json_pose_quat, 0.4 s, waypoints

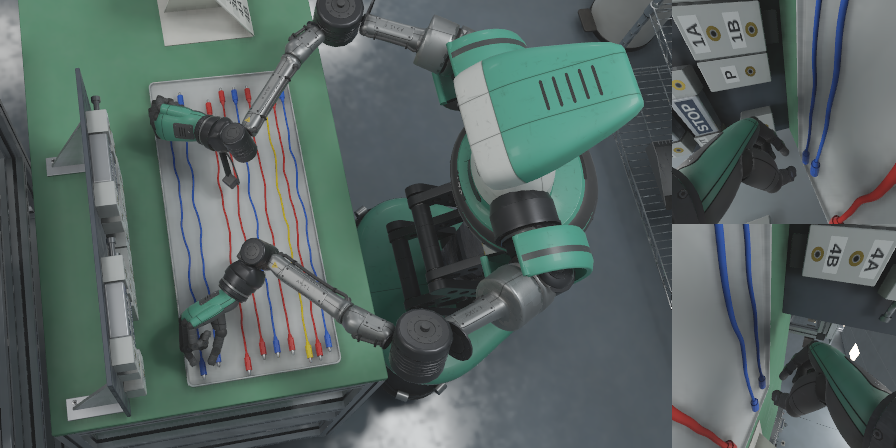R 690 -272 45, 8 -85 -53, 100 7 3, 8, tips 15 30 125, 15 63 125, 6 44 74, -10 40 66, -21 39 59. L 694 243 45, 11 84 -53, -99 11 -3, 8, tips 15 -30 125, 16 -63 126, 6 -44 74, -10 -40 66, -21 -39 60. Base. Camera 720 570 1592, -19 -33 -93, -97 20 13
{"right": {"position": [0.690, -0.272, 0.045], "rotation": [0.365, 0.599, 0.636, -0.322], "gripper": 0.008, "thumb": [0.015, 0.030, 0.125], "index": [0.015, 0.063, 0.125], "middle": [0.006, 0.044, 0.074], "ring": [-0.010, 0.040, 0.066], "little": [-0.021, 0.039, 0.059]}, "left": {"position": [0.694, 0.243, 0.045], "rotation": [0.371, -0.588, 0.648, 0.311], "gripper": 0.008, "thumb": [0.015, -0.030, 0.125], "index": [0.016, -0.063, 0.126], "middle": [0.006, -0.044, 0.074], "ring": [-0.010, -0.040, 0.066], "little": [-0.021, -0.039, 0.060]}, "base": [0.000, 0.000, 0.000]}

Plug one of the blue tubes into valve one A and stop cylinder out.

{"right": {"position": [0.690, -0.274, 0.012], "rotation": [0.371, 0.593, 0.641, -0.315], "middle": [0.006, 0.043, 0.075], "ring": [-0.010, 0.040, 0.067], "little": [-0.021, 0.039, 0.060]}, "left": {"position": [0.695, 0.243, 0.011], "rotation": [0.375, -0.582, 0.654, 0.307], "middle": [0.006, -0.044, 0.073]}}
